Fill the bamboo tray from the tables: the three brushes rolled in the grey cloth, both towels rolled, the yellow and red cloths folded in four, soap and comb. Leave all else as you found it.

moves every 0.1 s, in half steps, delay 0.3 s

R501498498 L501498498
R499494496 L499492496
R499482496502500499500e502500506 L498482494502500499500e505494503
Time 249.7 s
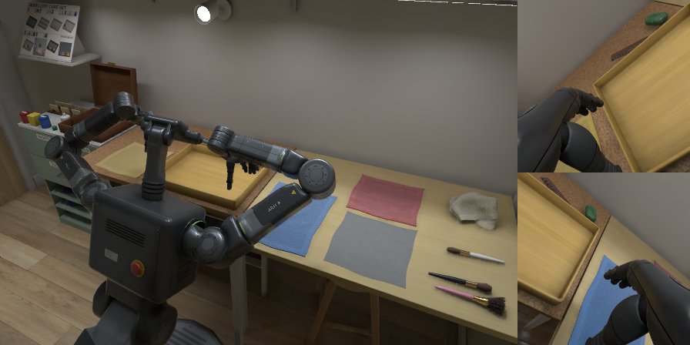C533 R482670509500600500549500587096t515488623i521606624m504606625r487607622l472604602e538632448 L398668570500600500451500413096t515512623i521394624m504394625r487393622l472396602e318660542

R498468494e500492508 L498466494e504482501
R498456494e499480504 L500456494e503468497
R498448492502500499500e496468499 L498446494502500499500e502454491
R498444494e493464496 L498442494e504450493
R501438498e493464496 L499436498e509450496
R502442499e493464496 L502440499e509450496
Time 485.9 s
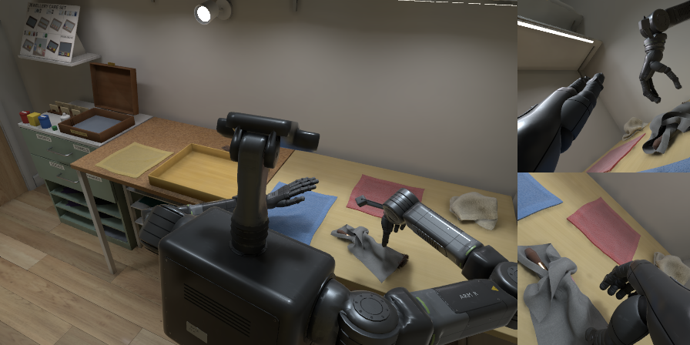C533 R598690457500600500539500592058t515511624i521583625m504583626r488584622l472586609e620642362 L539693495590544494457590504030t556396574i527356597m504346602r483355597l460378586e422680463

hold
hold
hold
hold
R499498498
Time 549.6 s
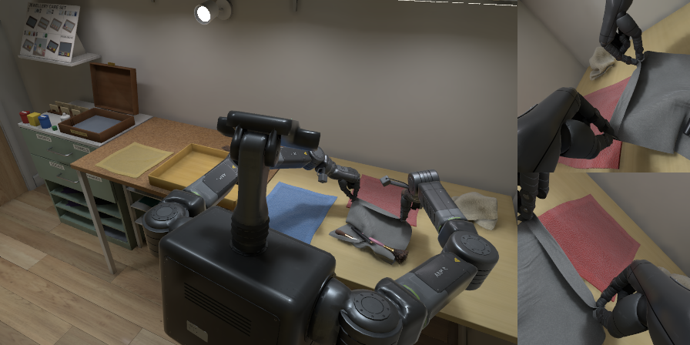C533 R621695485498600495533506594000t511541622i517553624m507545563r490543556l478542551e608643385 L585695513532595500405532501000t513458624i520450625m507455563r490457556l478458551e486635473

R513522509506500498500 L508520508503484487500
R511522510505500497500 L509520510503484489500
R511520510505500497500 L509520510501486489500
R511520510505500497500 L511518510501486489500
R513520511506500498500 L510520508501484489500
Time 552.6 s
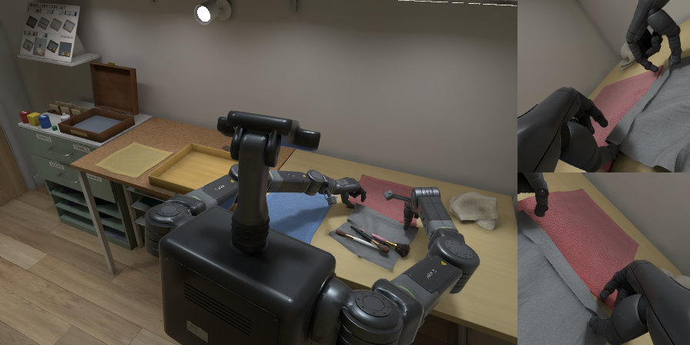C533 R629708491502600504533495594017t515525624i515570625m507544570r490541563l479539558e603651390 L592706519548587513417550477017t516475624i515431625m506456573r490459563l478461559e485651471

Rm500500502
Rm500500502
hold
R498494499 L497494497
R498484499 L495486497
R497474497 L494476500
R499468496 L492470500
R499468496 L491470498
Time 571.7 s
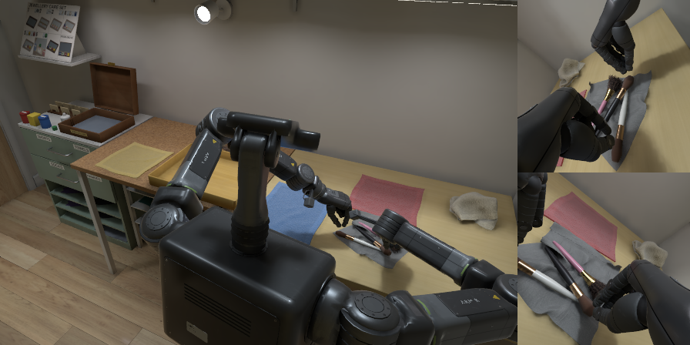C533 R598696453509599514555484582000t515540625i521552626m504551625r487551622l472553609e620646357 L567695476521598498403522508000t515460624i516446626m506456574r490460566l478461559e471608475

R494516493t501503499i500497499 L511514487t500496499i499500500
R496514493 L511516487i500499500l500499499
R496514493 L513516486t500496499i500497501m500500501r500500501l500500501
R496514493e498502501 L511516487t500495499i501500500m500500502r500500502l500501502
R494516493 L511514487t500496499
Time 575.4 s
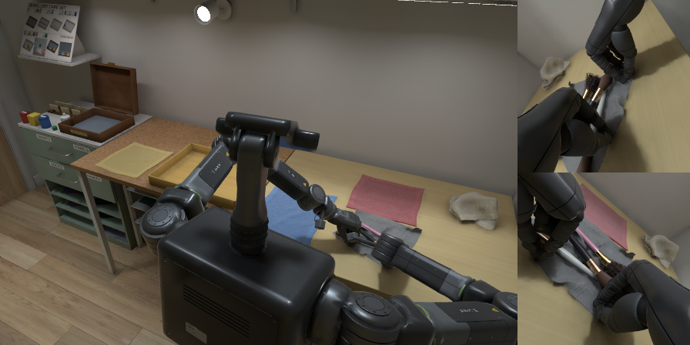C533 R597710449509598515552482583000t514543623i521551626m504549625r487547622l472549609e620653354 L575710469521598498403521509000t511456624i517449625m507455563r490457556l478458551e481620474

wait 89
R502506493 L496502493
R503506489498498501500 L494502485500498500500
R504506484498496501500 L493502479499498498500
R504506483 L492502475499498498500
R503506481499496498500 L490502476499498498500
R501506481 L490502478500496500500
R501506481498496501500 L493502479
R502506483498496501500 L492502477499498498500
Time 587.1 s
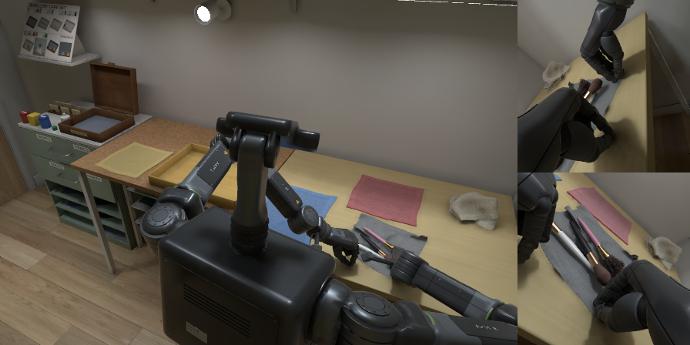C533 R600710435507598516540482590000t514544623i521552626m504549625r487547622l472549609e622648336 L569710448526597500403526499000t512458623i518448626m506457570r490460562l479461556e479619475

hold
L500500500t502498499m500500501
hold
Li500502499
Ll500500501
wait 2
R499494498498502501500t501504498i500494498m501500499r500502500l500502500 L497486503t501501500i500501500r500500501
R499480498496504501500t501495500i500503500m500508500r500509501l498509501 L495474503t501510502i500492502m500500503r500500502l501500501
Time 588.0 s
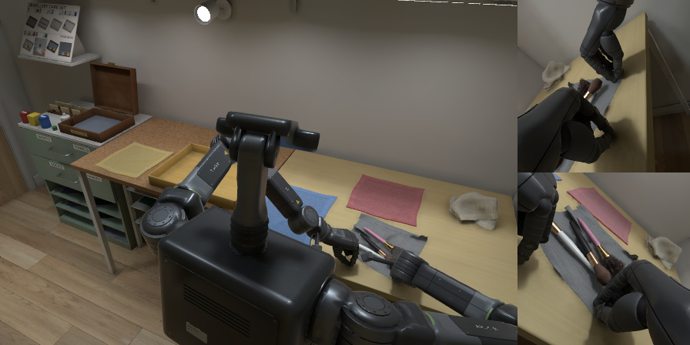C533 R600710435507598516540482590000t514544623i521552626m504549625r487547622l472549609e622648336 L569710448526597500403526499000t512457622i519448625m506456568r490459560l478460555e480619475

R500468500496504501500t501484501i500514500m499519502r499519501l499519501 L495464505t501520502i499481502m500500505r500499503l501502503
R499462502t501482501i501517500m500515500r499520500l500520500 L493464506t501521501i498478501m500500506r499499503l501501504
R499462502496502501500t500485501i500514500m500513500r500515500 L493464506i498485499r500500502l500501503
R499464504496504501500r501507499 L492464508t501506500i498494499r500500502
R498464517496508501500l501503499 L484464527500496500500i498499499r500501501l500500501
R497470528497510503500 L475466548500492500500r500501501
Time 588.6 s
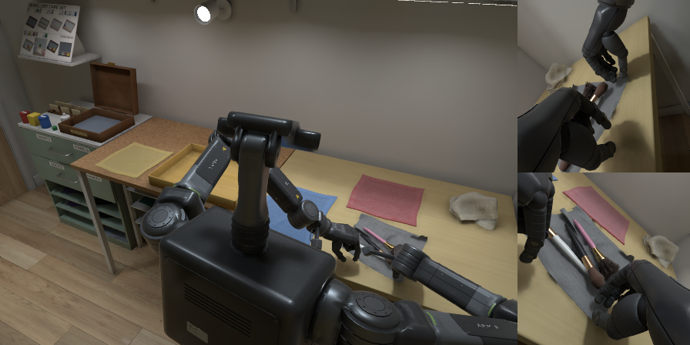C533 R601705435506599514542485589021t515529624i522565626m504565626r486565622l472567610e622645337 L568704449526597500403526499018t513476624i518430627m506457574r490458564l479461558e477613474

R497472538497510503500l500501500 L468468560500490500500t501499500r500501501
R497474538494510502500 L468468562500490500500i500501500e463470499
R499472537494512502500e497484550 L468468560500490500500i500501500e462470497
R499472537496512501500 L467468558500490500500t500499500e462472497
R499470537497512503500 L467468558500490500500
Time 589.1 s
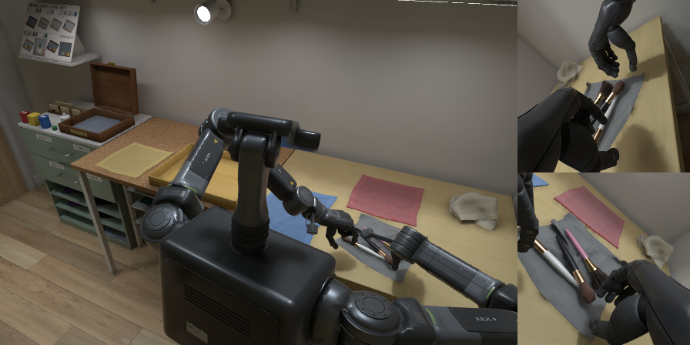C533 R601698440505599511548488587030t515524624i521569626m504569625r488570621l473572609e623644343 L565697457526597501403526495023t514480624i516427626m507457575r490459565l479461560e471607474

R497474536497510503500 L468470560500490500500
R499472537497510503500 L468468562500490500500
R498474533496510501500 L471470557500490500500
R498480523 L480478536
R496492509498504501500
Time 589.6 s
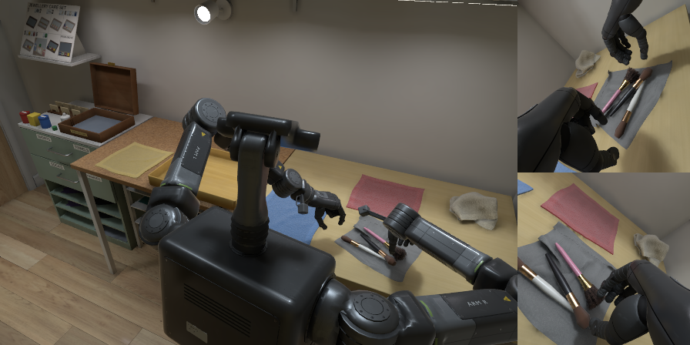C533 R601692450503600506557493582030t515524624i521569626m504569625r488570621l472572609e621640357 L557689474526597503404526486021t515479624i516428626m507457575r490459566l479461560e459599474

hold
hold
R499498498 L499498498
R491500498500502500500t500495500i500506500m500505500r500506500l500505500 L507502504t500495500i499507499
R475504500497506503500t500489500i500512500m500511500r500511500l500510500 L524506514501498498500t500490500i500512499
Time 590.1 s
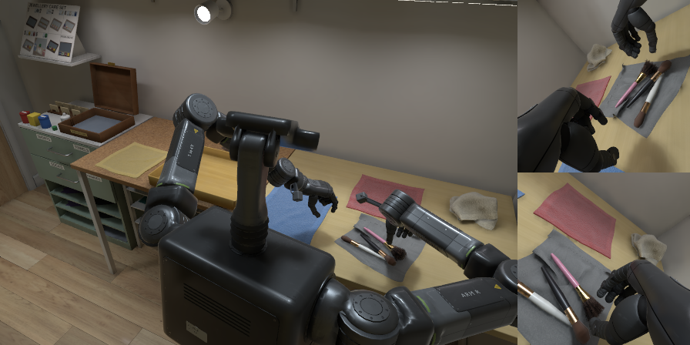C533 R601689454503600504561496579030t515524624i521569626m504569625r488570621l472572609e620639361 L554685480525597504405526483021t515478624i516428626m507457575r490459566l479461560e456597473

R461506502495508503500t500486500i500515500m500514500r500514500l501511500 L541512522t500489500i500512500
R459506502495510505500 L546514527501498496500t500499500i500502500
R457506503495510505500l500505500e488498534 L546512527501498496500t501494498i501506498m500500498r500500499l500500499
R457508503493510506500l499504500 L544512526501498496500t500498500i500502500m499500500r500500501l501500500
R457506503493510504500 L545512523501498496500
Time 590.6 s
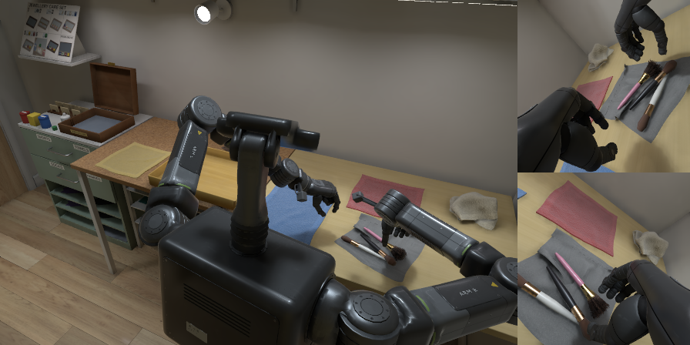C533 R597690454501600502563498577049t515515624i521579626m504579626r488579621l473581610e619640364 L558687483526596505405527482009t515471624i515437625m507457575r490459566l479461560e460600474

R459506502493510506500 L546512525501498496500t500499501m500500501
R457506503495510505500 L546512525501498496500t500498500i500503499
R457508501495510505500 L544512526503498495500t501491498i502510497m500500497r500500498l500500498
R457508501495510505500 L546512525t500499500i500499500m500500499r500501500l499500500
R459506502493510506500 L546512527501498496500m500500501
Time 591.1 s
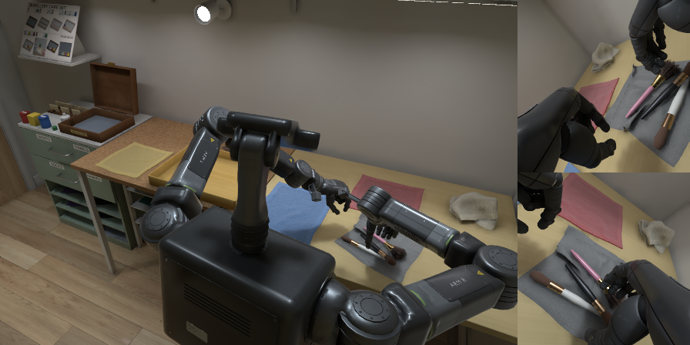C533 R587692455496600497570505572060t515510624i521584626m504584625r488584621l472587609e616640372 L570691489529596506406529481004t515467624i516441626m506457574r490459566l479461560e470607475

R459506502493510506500 L546512525501498496500i499494502m500500502r500500501l500500501
R459506502493510506500 L544512526m500500501
R464510503 L541512522
R474516505 L533516516501500498500
R485522504500502500500 L527520508
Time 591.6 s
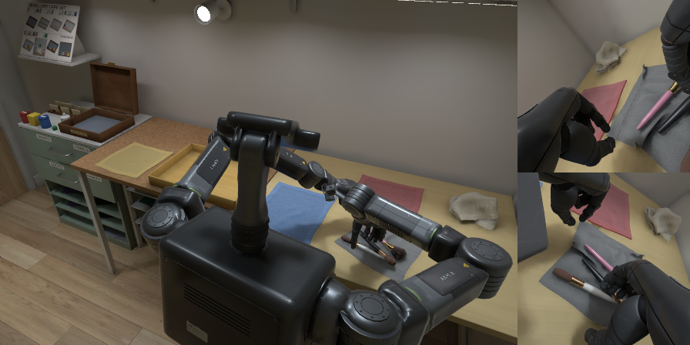C533 R576694456490599492576512564060t515510624i521585626m504584625r488584621l472587609e611643382 L583695497532595507408533480002t515465624i516441626m506456575r490460566l478461560e482617474

R488522503e490506511 L524520506
R487520505500500500500 L526518506
R487520505 L524520506
R487522505 L525520508
R488522503 L525518508
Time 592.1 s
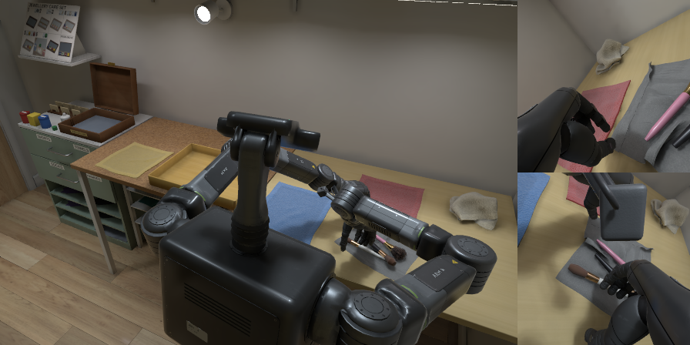C533 R571699457489599491577514562060t515510624i521585626m504584625r488584621l472587609e608645385 L592699500533594507408534480002t515465624i516441626m506457575r490460566l479461560e489625471

R490520503 L520518505
R494516502 L509516502
R498514499 L500512500
R498512499 L498510499
R498512499 L498510499
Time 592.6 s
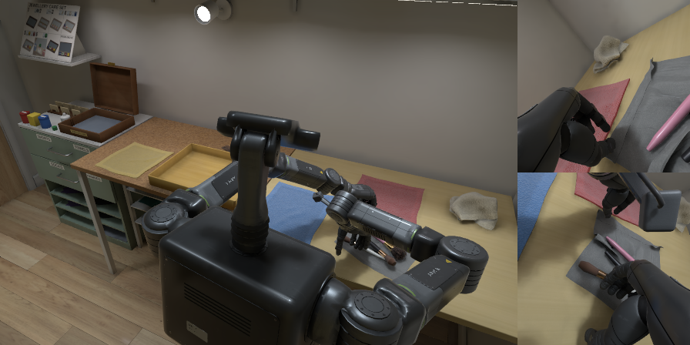C533 R568705458489599491577514562060t515510624i521585626m504584625r488584621l472587609e606648387 L598705502533594507408534480002t515465624i516441626m506457575r490460566l479461560e496633467

R498510501 L498510499
R500512500 L498512499
R500512500 L498512499
R499508498 L498508499
R497506497
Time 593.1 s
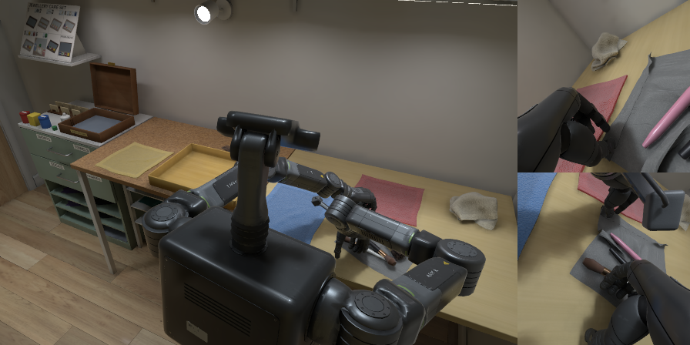C533 R568708458489599491577514562060t515510624i521585626m504584625r488584621l472587609e606650387 L598708502533594507408534480002t515465624i516441626m506457575r490460566l479461560e496635467

L499504498
Rm501501500 Lt500502501
hold
Lt500503501
R497506495m500501500 Lt500504501
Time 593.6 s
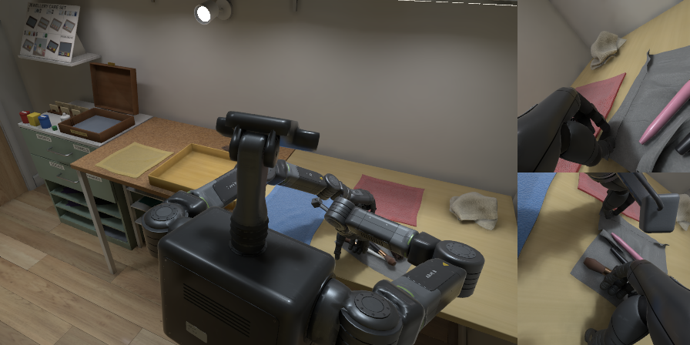C533 R568709459490599492577513562059t515510624i521584626m504584625r488584621l472587609e606651387 L597709502533594507408534480001t515464624i516441626m506457575r490460566l479461560e496637467

R496508491
R496508485498496501500 Lt500505501
R495508481496492501500
R496508476497488503500
R495508474497488503500i500498500 Lt500505502
R495508474497490503500i500497500m500500501 Lt500506502
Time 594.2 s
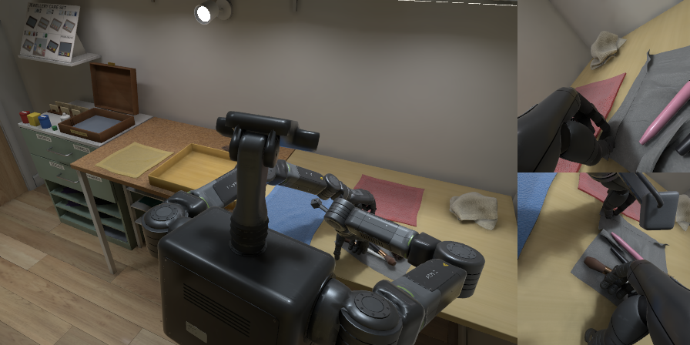C533 R568709458490599492577512563061t515509624i521586625m504585625r488584621l472587609e606651387 L597709502533594507408534480000t515464624i516441626m506457575r490460566l479461560e496637467

R493508475496490501500i499496500
R495508474496488501500 Lt500506501
R495508474496488501500i499497500e512494484
R495508474497488503500
R495508474497490503500m499500501 Lt500507501
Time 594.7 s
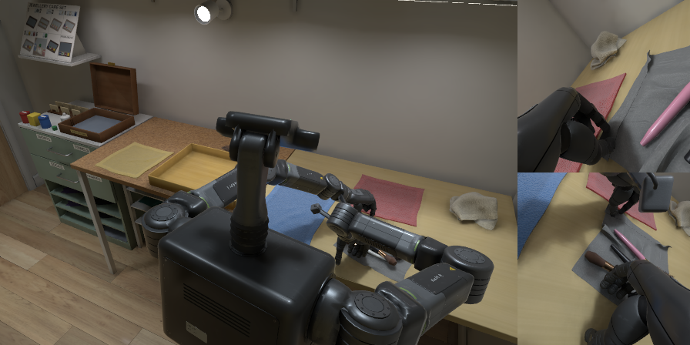C533 R567709453491599492571512570061t515509624i521585625m504585625r488584621l472587609e609651383 L598709502533594507408534480001t515464624i516441626m506457575r490460566l479461560e496637467

R495508474497490503500
R495508474496488501500m499499501
R495508474496488501500i501500499
R493508475497488503500
R493506475497490503500i501499500 Lt500507502
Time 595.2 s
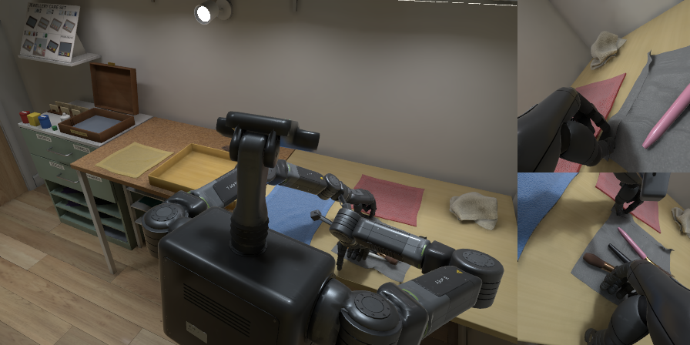C533 R566709448492599491563512577060t515509624i520583625m504585625r488584621l472587609e612649378 L598709502533594507408534480001t515465624i516441626m506457575r490460566l479461560e496637467

R495506474497490503500
R495508474496488501500i500501501
R495508474496488501500m500498501
R493508475496488501500
R493508475497490503500m500495501
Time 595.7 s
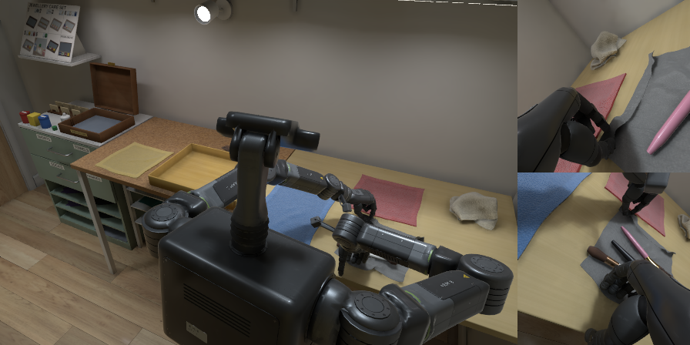C533 R566709444493599490555512583060t515509624i521583625m504586625r488584621l472587609e614649374 L598709502533594507408534480002t515466624i516441626m506457575r490460566l479461560e496637467

Lt499506501
R496510486m500492500
Rm500491500
Rm500490500 Lt498505501
Rm500489500
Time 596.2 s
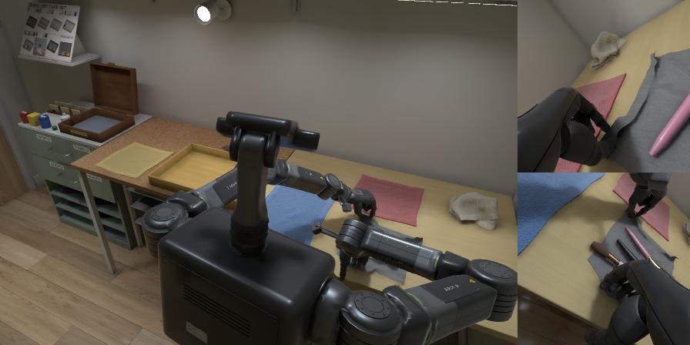C533 R565709440494599490548511587062t515509624i521584626m504590626r488584621l472587609e615649371 L598709502533594507408534480003t516466625i516441626m506457575r490460566l479461560e496637467

Rm500489500
Rm500488500
Rm500489499 Lt498504501
hold
Rm501491499 Lt497504501
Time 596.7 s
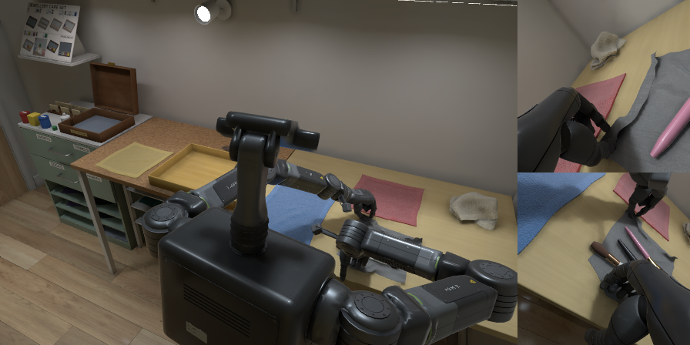C533 R565709440494599490548511587061t515509624i521584626m504587626r488584621l472587609e615649371 L598709502533594507408534480003t516467625i516441626m506457575r490460566l479461560e496637467

R498500494t500506500i500494500m500502500r500494500l500495500 L498500499t497510501i499495500
R501488498498500501500t500512500i500488500m500506500r500489500l500490500 L496488499t498518500i499489500
R502478501t500512500m500507501r500488500l500489500 L494476500t498521500i499488500
R503468503501500498500t500510500i500489500r500494500l500490499 L494468500t500519499
R502466501t500501500i499500500m500495500r500498500l500496500 L495466497t501504499
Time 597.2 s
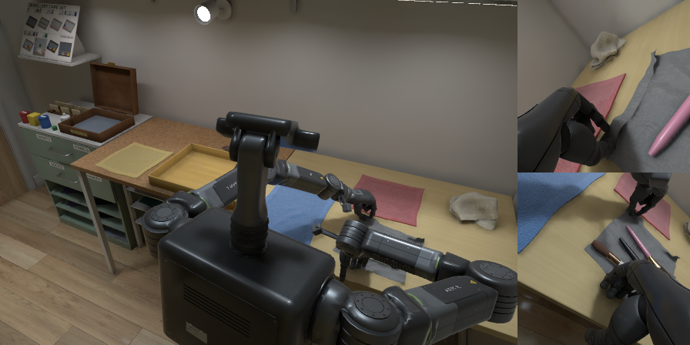C533 R565709439493599489548513587054t515512624i521583625m504578625r488582621l472584610e616649371 L598709502533594507408534480005t514468625i516439626m506456575r490460566l479461560e496636467

R502466501501500498500i500499500m500497500r500498500l500500499e504478499 L495466497t502495500
R512470507504502499500t500502500i500498500m500493500r500497500l500498500e505478495 L482468492t502491500
R530474513505504497500i500496500m500490500 L459468486
R543480514505508497500t500503500i500498500m500499500r500499500l500498500 L439472479
R548478517507508496500t501508499i500496499m500499499r500499500 L431472472500502500500
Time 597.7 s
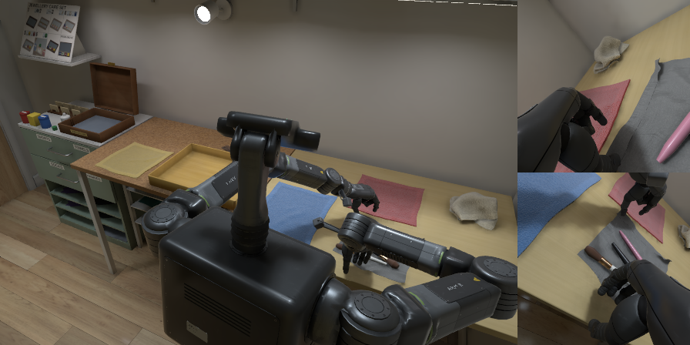C533 R566702440495599490549511587041t515521624i521573625m504580625r488572621l472574609e616644370 L597702502533594507408534480026t514483624i515428626m506456575r490460566l479461560e494628468

R548478517507508496500t500501500i500499500m500496500 L430472470
R548480517507508494500t500502500i500498500m500496500 L433474472500504500500
R548480517507508494500t499497500i500501500m500499500 L433474472
R548480517507510494500m499500500 L433474474
R548478517507508496500t500498500i500501500m500498500 L433474474
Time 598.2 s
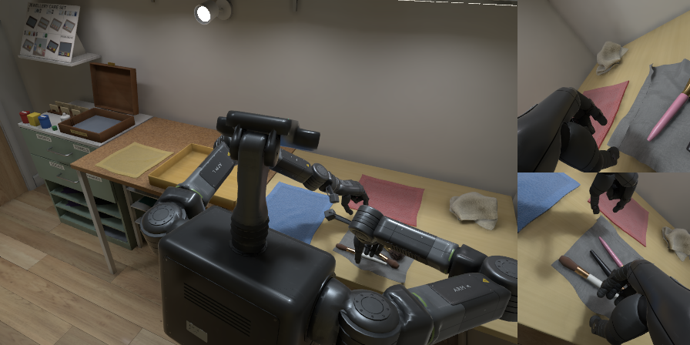C533 R576697444497600495553506584029t516527624i521568625m504574625r488570621l473572609e618642366 L584696497533594508408534480021t515479624i515428626m506456575r490460566l479461560e480619474

R550480516507508496500 L431474474498502501500
R550480516507508496500e505486488 L431474472
R548480517505510495500 L433472472e441466497
R536482513505508497500 L447478479500502500500e457472495
R520488505 L472486489e478482495
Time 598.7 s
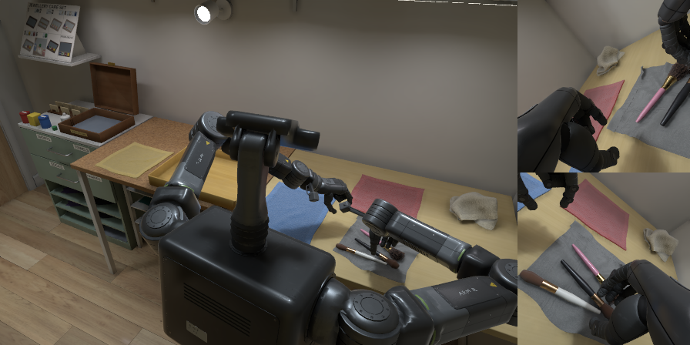C533 R590692448501600501560498580030t515524624i521569625m504570625r488570621l473572609e620640362 L566689490534594507408534482021t515479624i515428626m506456575r490460566l479461560e459610478

L490502494e498496499
Le504498499
hold
hold
hold
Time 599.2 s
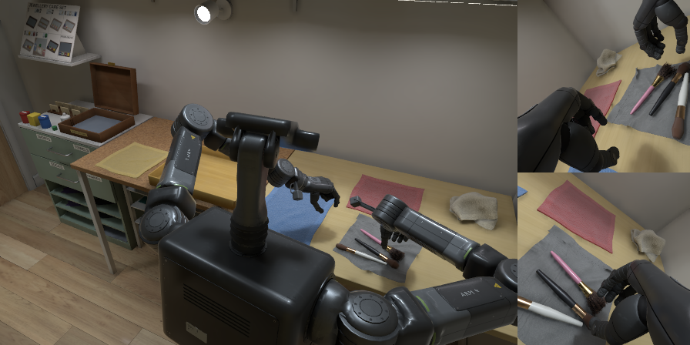C533 R597690450503600504563495577030t515524624i521569625m504570625r488570621l473572609e620639361 L557686487534594506408535483021t515479624i515428626m506456575r490460566l479461560e453606477

hold
R494510510499504498500t500501500r500499500l500499500
R489520521499510498500t500506499i500497499m500498499
R487528528499514498500t500501500i500499500m500499500
R487526528502514499500t500504500i500498500m500499500
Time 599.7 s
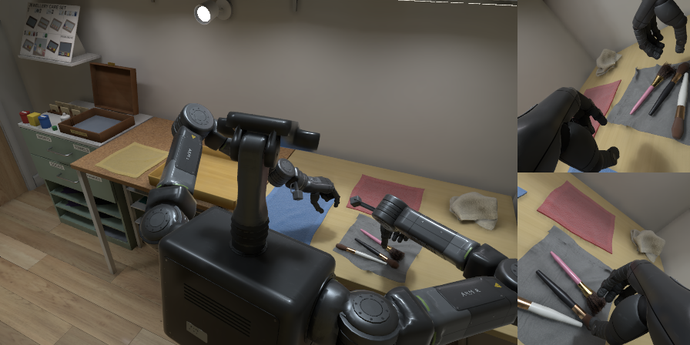C533 R596690451503600504564495577030t515524624i521569625m504570625r488569621l473572609e620639362 L557686487534594506408534483021t515479624i515428626m506456575r490460566l479461560e453606477

R487526528502514499500t500498501i500501501
R486526526502514499500 L499496498
R486526526501514498500
R488526524501514498500
R492522517
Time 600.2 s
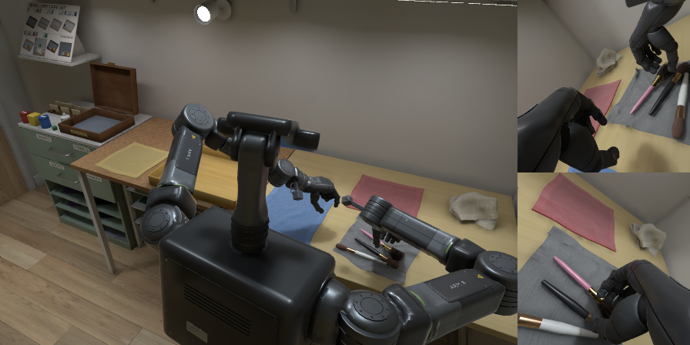C533 R593697459504600504572494569027t515527624i521568626m504568625r488569621l473571609e616643372 L557686487534594506408534483021t515479624i515428626m506456575r490460566l479461560e453606477

R497520505
R499520498
R501520498
R500520500e497504503
R499520498
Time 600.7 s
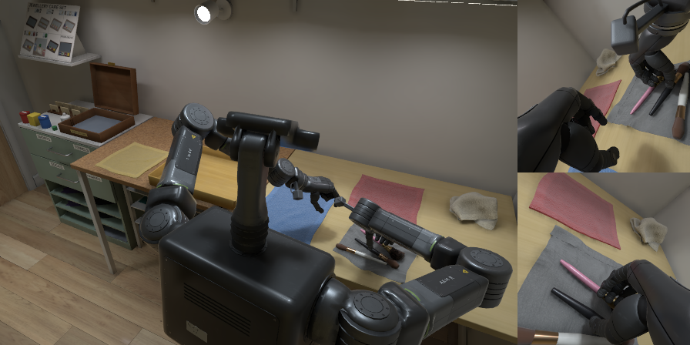C533 R592703462506600504576493564028t515526625i521569626m504568625r488569621l473571609e613647377 L557686487534594506408534483021t515479624i515428626m506456575r490460566l479461560e453606477

R498520499
R499520498
hold
R499502498
hold
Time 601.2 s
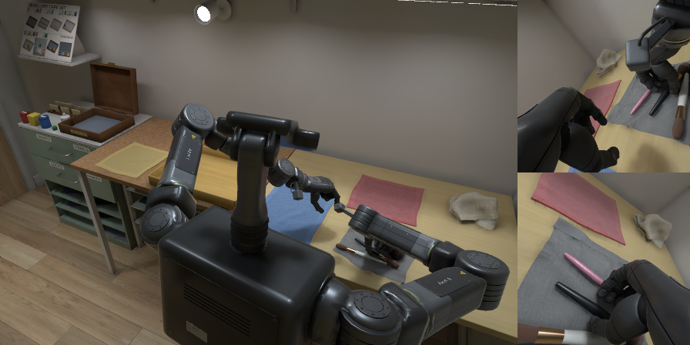C533 R592709462506600504576493564027t515526625i521569626m504568625r488569621l473571609e612649377 L557686487534594506408534483021t515479624i515428626m506456575r490460566l479461560e453606477

hold
Rt500499500
hold
Rt500505500i500494500m500496500r500495500l500495500
hold
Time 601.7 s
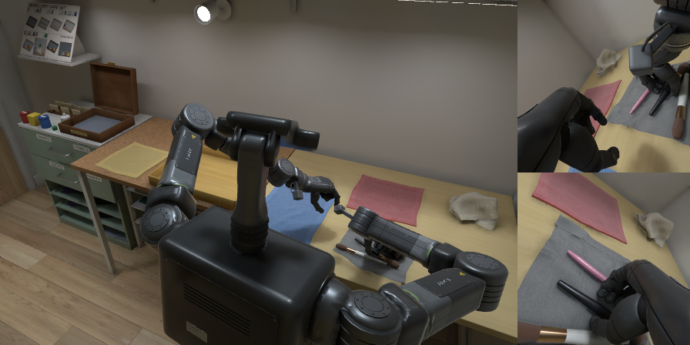C533 R592710462506600504576493564027t515526625i521569626m504568625r488569621l473571609e612649377 L557686487534594506408534483021t515479624i515428626m506456575r490460566l479461560e453606477

Ri500494500m500495500l500495500
Rt500505500i500493500m500495500r500495500l500495500
Rt500505500i500494500m500495500l500495500
Ri500493500m500495500r500495500l500496500
Rt500500499i500498499m500495500r500495500l500496500
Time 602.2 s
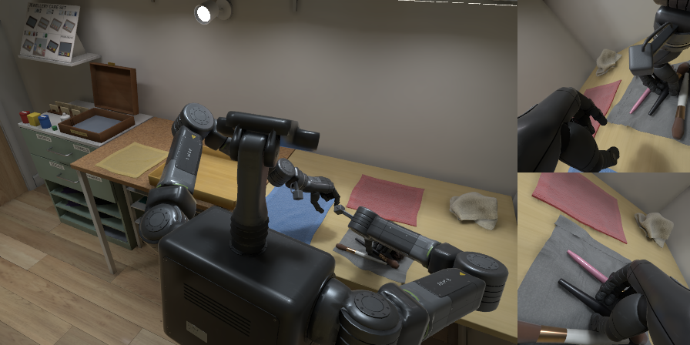C533 R592710462506600504576493564018t515530625i521563626m504564625r488564621l473566609e612649377 L557686487534594506408534483021t515479624i515428626m506456575r490460566l479461560e453606477

Ri500499499m500495500r500495500l500496500
Rt500505499i500495499m500500499r500494500l500494500
Rt501510498i500493498m500500499r500495500l500493500
Rt501515497i499491498m500499499r500499499l500495500
Rr500497499
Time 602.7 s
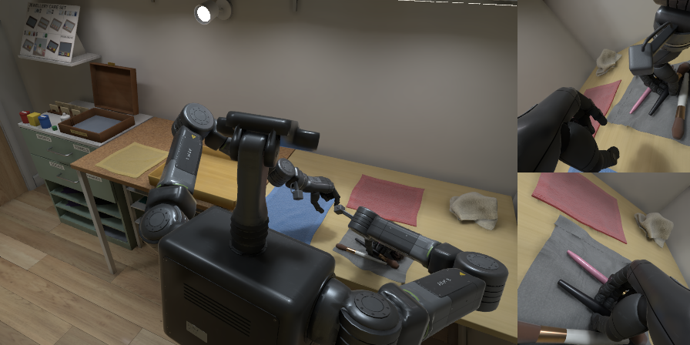C533 R592710462506600504576493564013t515530624i521559626m504557626r488556622l473559609e612649377 L557686487534594506408534483021t515479624i515428626m506456575r490460566l479461560e453606477

hold
Ri500490497r500498499
Rt501513496r501497499l500499500
hold
hold
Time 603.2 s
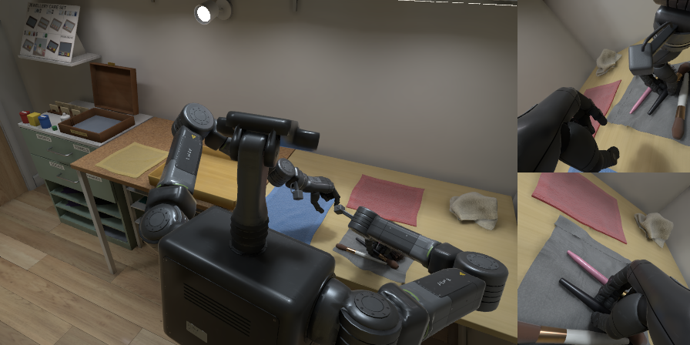C533 R592710462506600504576493564011t515532625i521559627m504558625r487555622l473554609e612649377 L557686487534594506408534483021t515479624i515428626m506456575r490460566l479461560e453606477

R499492502500494500500
R498488507500484500500
R495488512500476500500
R495492512500472500500
R494498508500478500500
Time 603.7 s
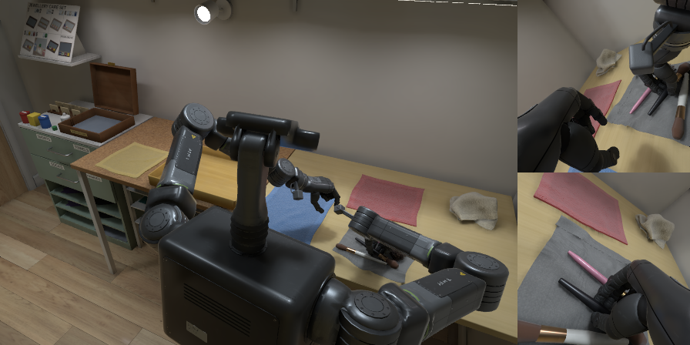C533 R592709462505600504575493566011t515532625i522558627m504558625r488555622l473553609e612649377 L557686487534594506408534483021t515479624i515428626m506456575r490460566l479461560e453606477

R497502505500486500500
R498506501501492502500
R500504500501494502500
R498502501502496499500
hold
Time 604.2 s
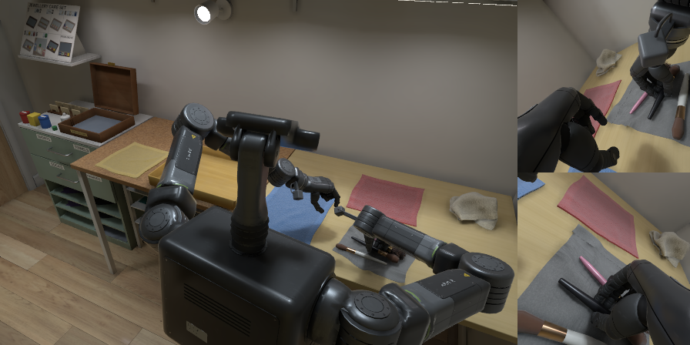C533 R591709465505600505562493578011t515532625i522558627m504558625r488555622l473553609e613648375 L557686487534594506408534483021t515479624i515428626m506456575r490460566l479461560e453606477

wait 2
Rm500498499r500498499
Rt500509498i499495498m500500499r500501499l499504501
Rt500501499i499502499m500505500r500508500l499509501
Rt500496500i500507499m500508501r500506499l499513500
Rt500495500i499508499m500508501r500510500l500510500
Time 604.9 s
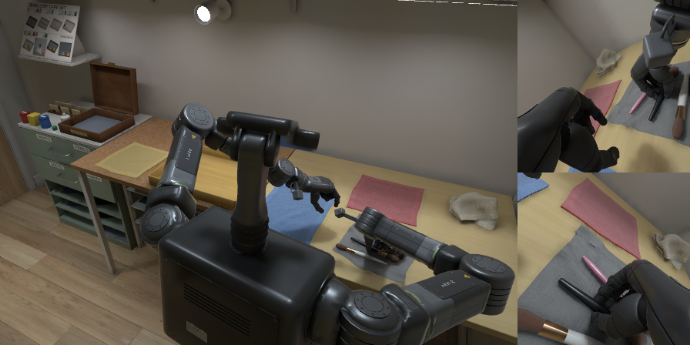C533 R591710465504600506560493580011t515532625i522558627m504558625r488555622l473553609e614649375 L557686487534594506408534483021t515479624i515428626m506456575r490460566l479461560e453606477

Rt500494500i499507499m500505500l500507499
Rt500497500i499503500m500502500l501505500
Rt500499500r500501500
hold
hold
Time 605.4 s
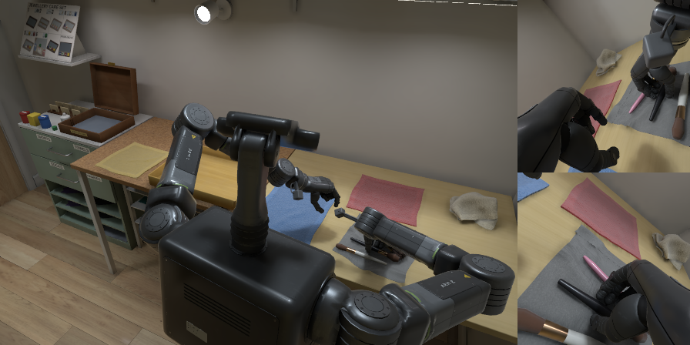C533 R591710465504600506560493579023t515528625i521566625m504566626r487566622l472566609e614649375 L557686487534594506408534483021t515479624i515428626m506456575r490460566l479461560e453606477

R499486498t500499500i500501500m500501500r500502500l500502500
R499476498
R499468498e502478501
R499468498
R499468498
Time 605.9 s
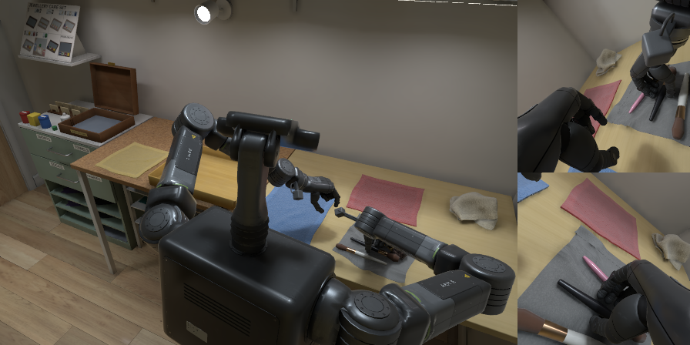C533 R591708465504600506560493580026t515526625i521567626m504568626r487568622l473570609e614648375 L557686487534594506408534483021t515479624i515428626m506456575r490460566l479461560e453606477

R497470497
R483478490498496501500
R469488483498492501500
R462494479500490500500
R459496478500490500500
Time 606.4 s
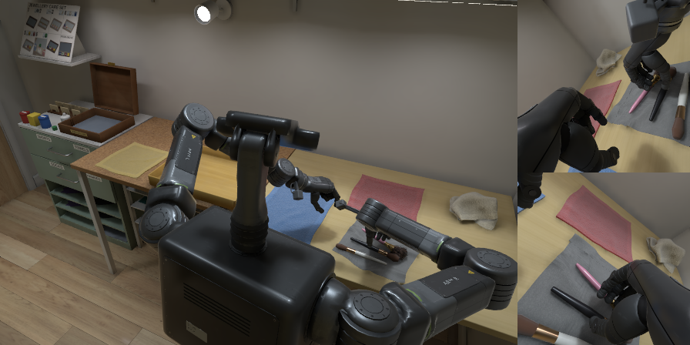C533 R591701465504600506560493579027t515526625i521568626m504568626r487569622l473571609e614644374 L557686487534594506408534483021t515479624i515428626m506456575r490460566l479461560e453606477

R459494478500490500500
R462496479500490500500
R476496486
hold
R498498499
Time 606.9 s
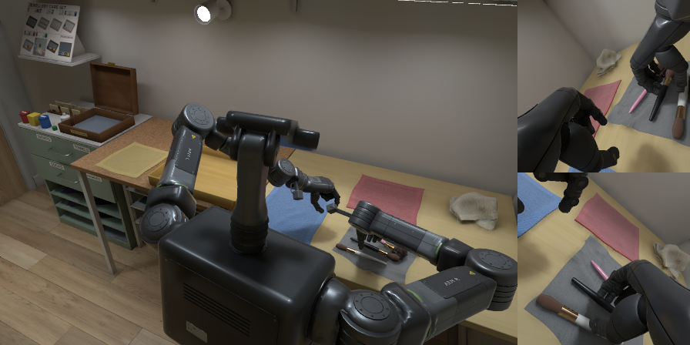C533 R580700460504600506553493585027t515526625i521568626m504568626r487569622l473571609e615644374 L557686487534594506408534483021t515479624i515428626m506456575r490460566l479461560e453606477

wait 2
R499502496
R497508497
R499514496
R499518498e499504502
R499520498
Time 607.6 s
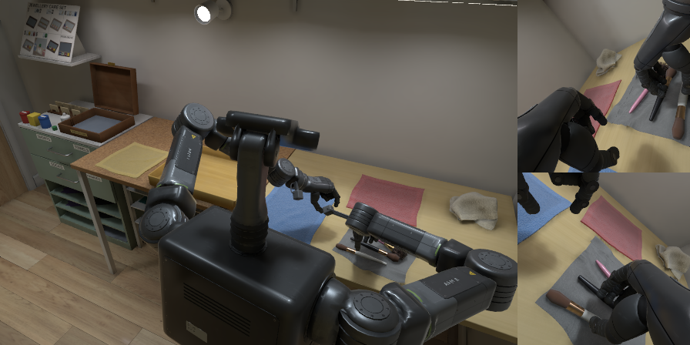C533 R579700459504600506552493585027t515526625i521568626m504568626r487569622l473571609e615645374 L557686487534594506408534483021t515479624i515428626m506456575r490460566l479461560e453606477

R498518499
R498520499
R499520498
R499520498
R499518498
